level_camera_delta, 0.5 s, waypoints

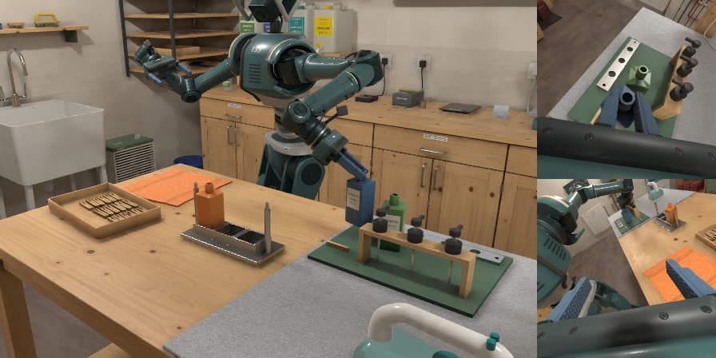R -336 249 1788, 65 32 -69, -76 22 -61, 110. L 220 387 1132, 75 60 -29, -36 0 -93, 22. Base. Camera 565, 0 33 94, 100 1 0

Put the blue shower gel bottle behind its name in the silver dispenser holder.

R500500500 L436451492500567500491 B500500500
